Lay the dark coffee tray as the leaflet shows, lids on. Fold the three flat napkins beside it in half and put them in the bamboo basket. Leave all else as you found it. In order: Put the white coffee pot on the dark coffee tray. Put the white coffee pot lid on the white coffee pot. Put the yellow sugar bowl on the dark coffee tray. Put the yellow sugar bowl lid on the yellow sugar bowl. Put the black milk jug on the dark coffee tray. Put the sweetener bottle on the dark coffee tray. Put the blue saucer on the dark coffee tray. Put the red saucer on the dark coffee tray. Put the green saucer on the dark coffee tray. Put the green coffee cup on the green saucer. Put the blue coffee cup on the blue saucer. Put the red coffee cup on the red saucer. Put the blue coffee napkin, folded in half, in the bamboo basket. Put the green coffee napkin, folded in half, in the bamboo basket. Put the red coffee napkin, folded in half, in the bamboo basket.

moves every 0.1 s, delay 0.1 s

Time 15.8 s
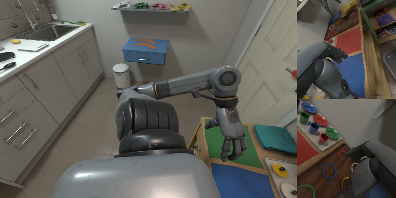C545 R579615142501600500600499507096t517487622i529606623m506607625r482607621e494505124 L560606304500600500477500597096t517513622i529394623m506393625r482393621e481593344 E586545

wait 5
E492500
E475501
E449501
E421502
E393503
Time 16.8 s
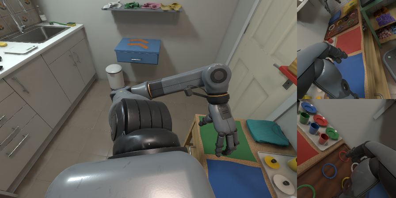C545 R586615149501600501599499516096t517487622i529606623m506607625r482607621e504504124 L554606309500600500468500595096t517513622i529394623m506393625r482393621e471593342 E581545

E370504
E350504
E337504
E330504
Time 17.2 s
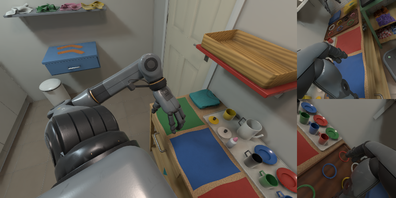C546 R617614212500600501572499569096t517487622i529606623m506607625r482607621e563504145 L499606326500600500420500560096t517513622i529394623m506393625r482393621e413592306 E546546

E329505
E334505
E345504
E362503
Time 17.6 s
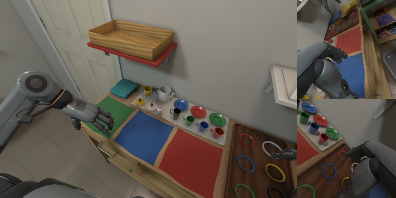C548 R599614295500600501508499600096t517487622i529606623m506607625r482607621e604504209 L436606301500600500400500491096t517513622i529394623m506393625r482393621e385592228 E505547

E384503
E411502
E440502
hold
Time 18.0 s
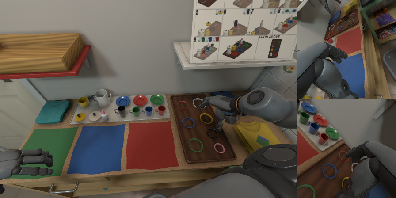C548 R561614332499600501463499593096t517487622i529606623m506607625r482607621e603504257 L411605265500600500414500448096t517513622i529394623m506393625r482393621e397592178 E478548

hold
hold
hold
hold
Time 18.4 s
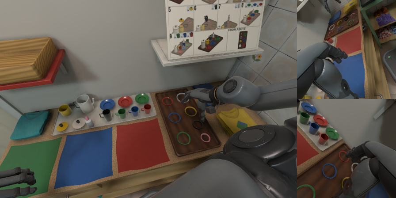C548 R549614338499600500453499588096t517487622i529606623m506607625r482607621e599503268 L408605255500600500421500439096t517513622i529394623m506393625r482393621e404592167 E472548

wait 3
Rr501494501
Rr503467498
Rr505439475
Rr504444454
Rr502469451
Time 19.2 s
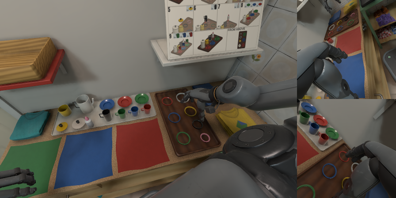C548 R549614338499600500453499588096t517487622i529606623m506607625r485572618e599503268 L408605255500600500421500439096t517513622i529394623m506393625r482393621e404592167 E472548

Rr500491472
hold
Rr500500495
B497500500
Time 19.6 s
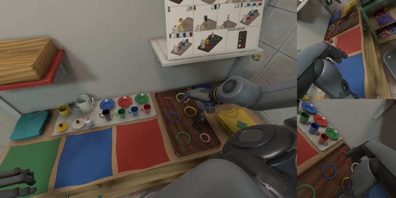C548 R549614338499600500453499588096t517487622i529606623m506607625r487539571e599503268 L408605255500600500421500439096t517513622i529394623m506393625r482393621e404592167 E472548

B486500500
B474500500
B470500500
B478500500
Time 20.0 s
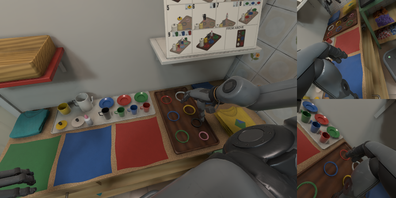C549 R549614337500600500453500588096t517487622i529606623m506607625r487540567e600503266 L408606254500600499421500439096t517513622i529394623m506393625r482393621e405592165 E472548

B491500502
B499500509
B502500522
R498501502 B501500536
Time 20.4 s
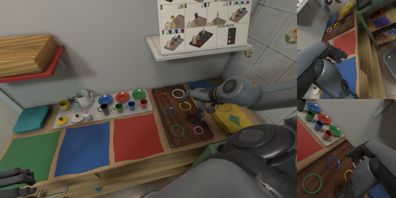C548 R549614338499600500453499588096t517487622i529606623m506607625r487540567e599504269 L408605255500600500421500439096t517513622i529394623m506393625r482393621e404592165 E472548

L501499495 B500500547
B499500556
B500500563
R498501502 B500500569
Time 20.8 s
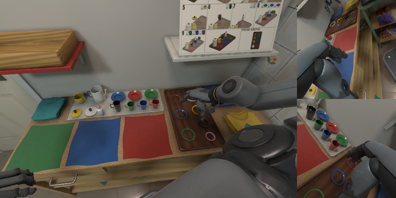C548 R549614338499600501453499588096t517487622i529606623m506607625r487540567e599504269 L408605255500600500421500439096t517513622i529394623m506393625r482393621e404592167 E472548

L499500502 B500500575
B500500578
R500498499 B500500580
B500500578
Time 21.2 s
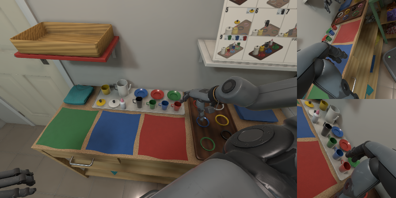C548 R548614338499600500453499588096t517487622i529606623m506607625r487540567e598503271 L408605255500600500421500439096t517513622i529394623m506393625r482393621e406592163 E472548

L500500500 B500500575
B500500570
B500500563
R501500499 B500500555
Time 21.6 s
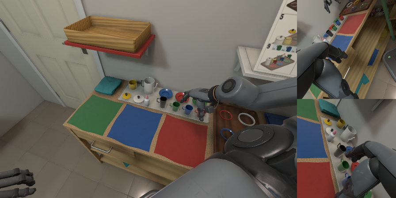C548 R548614338499600500453499588096t517487622i529606623m506607625r487540567e599503269 L408605254500600500421500439096t517513622i529394623m506393625r482393621e404592166 E472548

B500500545
B500500533
L501500501 B500500521
R501500500 B500500509
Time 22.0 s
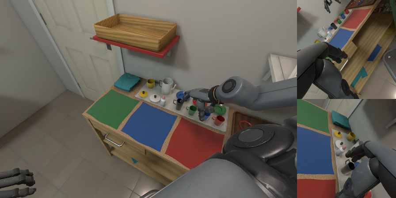C548 R549614338499600500453499588096t517487622i529606623m506607625r487540567e599503269 L408605255500600500421500439096t517513622i529394623m506393625r482393621e404592166 E472548

L501500501
hold
hold
hold
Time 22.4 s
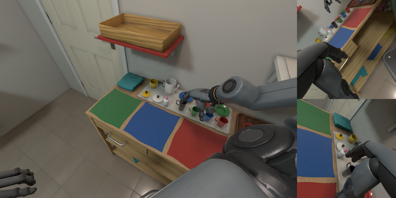C548 R549614338499600500453499588096t517487622i529606623m506607625r487540567e599503268 L408605255500600500421500439096t517513622i529394623m506393625r482393621e404592166 E472548

hold
R500504500e500504500 L500504500e500504500
R500511500e500511500 L500511500e500511500
R500519500e500518501 L500519500e501518500
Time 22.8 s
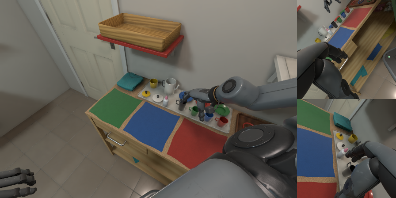C548 R549614338499600500453499588096t517487622i529606623m506607625r487540567e599503268 L408606255500600500421500439096t517513622i529394623m506393625r482393621e404591166 E472548

R500524500e501522503 L500524500e502521499
R500525500e501523503 L500525500e502522499
R500522500e501522501 L500522500e500521500
R500517500e499519497 L500517500e498520501
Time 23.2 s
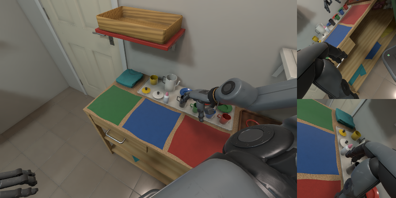C548 R549615338499600500453499588096t517487622i529606623m506607625r487540567e600503270 L408607255500600500421500439096t517513622i529394623m506393625r482393621e405591166 E472548

R500509500e497512494 L500509500e497514502
hold
hold
hold
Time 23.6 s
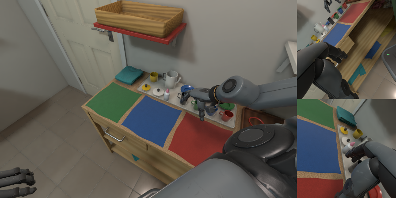C548 R549613338499600500453499588096t517487622i529606623m506607625r487540567e599503268 L408605255500600500421500439096t517513622i529394623m506393625r482393621e404592166 E472548

hold
hold
R499500501
R497500504502500500500
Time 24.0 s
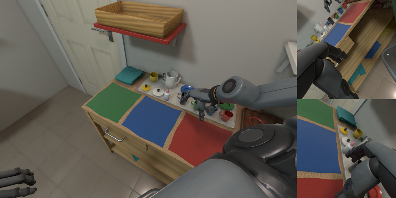C548 R549614338499600500453499588096t517487622i529606623m506607625r487540567e599503268 L408605255500600500421500439096t517513622i529394623m506393625r482393621e404592166 E472548

R493500509504499500500
R487500515505498501500
R481500521507499501500
R476499526509500502500
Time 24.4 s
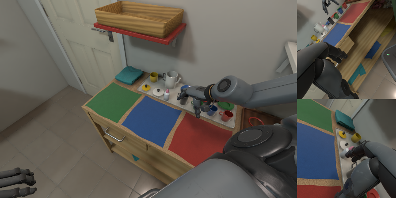C548 R544613343498600506451494587096t517487622i529606623m506607625r487540567e599504273 L408605255500600500421500439096t517513622i529394623m506393625r482393621e404592166 E472548

R472498528511500503500
R469497530512502504500
R468495532513505506500
R469493533513508507500
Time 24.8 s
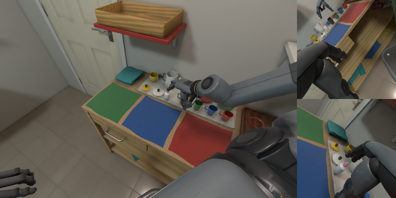C548 R532612356494597522454478586096t517487622i529606623m506607625r487540567e601510286 L408605255500600500421500439096t517513622i529394623m506393625r482393621e404592166 E472548

R475491533512512507500e508538528
R484490531510517507500e507540524
R495490529509521507500e509545518
R507491527506524507500e510547511
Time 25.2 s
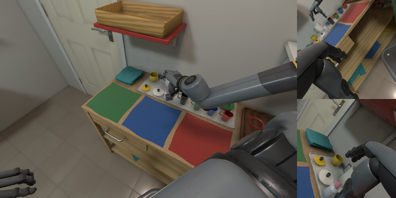C548 R523607372490591541479458588096t517487622i529606623m506607625r487540567e605531299 L408605255500600500421500439096t517513622i529394623m506393625r482393621e404592166 E472548

R522494523503526505500e510548503
R535497518500528504500e510546496
R544501511497529503500e510543491 Le500499500
R549505505494529501500e509540488
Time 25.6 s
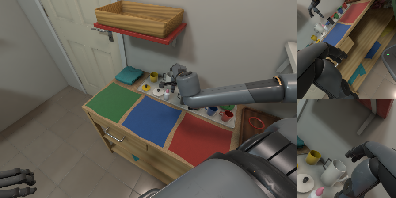C548 R536605380501590543519458589096t517487622i529606623m506607625r487540567e610550298 L408605255500600500421500439096t517513622i529394623m506393625r482393621e404592166 E472548

R551508498492527500500e507536486
R550508493491524500500e507529483
R545508489491521500500e505523484
R538508488492517499500e503519487
